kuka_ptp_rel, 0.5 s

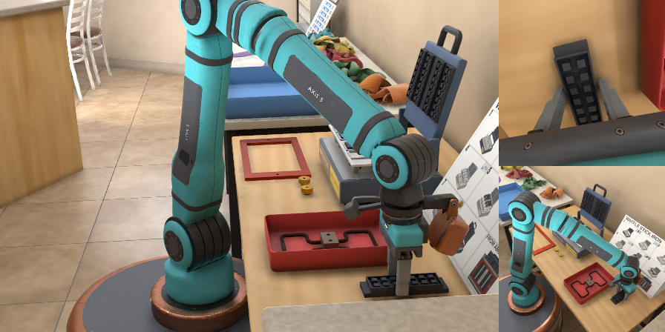R joints 29 7 111 0 62 -53, 608 -300 20, 0 0 -100, -42 91 0, 49. Camera 764 -1367 639, -35 87 -35, 93 36 -3

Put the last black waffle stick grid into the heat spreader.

PTP_REL {A1 -0.04, A2 0.10, A3 -0.06, A4 0.01, A5 0.09, A6 0.04}
GRIP(31.7)
